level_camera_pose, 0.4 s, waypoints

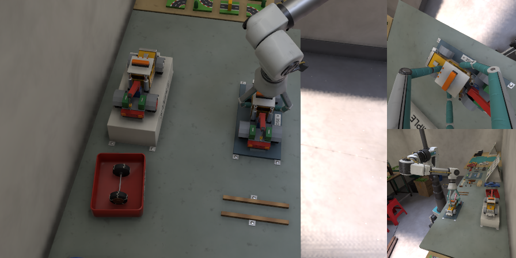R 217 954 840, 5 93 37, -12 37 -92, 54, tips 0 -30 196, 33 11 198, -33 11 198. Camera 1016, 3 79 61, 100 -3 0
R554739460505593537488537408054t500500500i500500500m500500500

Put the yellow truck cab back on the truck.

R554738459504593537488537408062t500494500i505506500m495505500
